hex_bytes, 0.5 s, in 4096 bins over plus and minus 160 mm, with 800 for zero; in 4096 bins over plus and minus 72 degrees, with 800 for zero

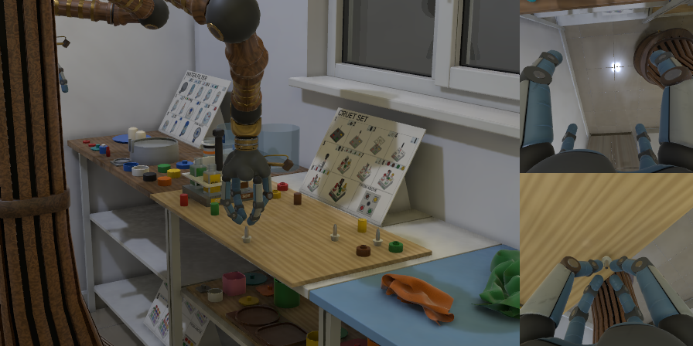R -34 615 1918, 0 100 0, -87 0 -49, 25, tips 0 -22 179, 22 0 179, 0 22 179, -22 0 179. L -771 388 2686, 0 100 0, 94 0 -33, 195, tips 0 110 179, 110 0 179, 0 -110 179, -110 0 179. Base. Camera 698, 0 25 97, 100 0 0

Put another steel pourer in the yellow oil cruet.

7FD8019A9800800800DFA800800800800800800800800800800800800800800800800800800000800800800800800800800800800800800800800800800
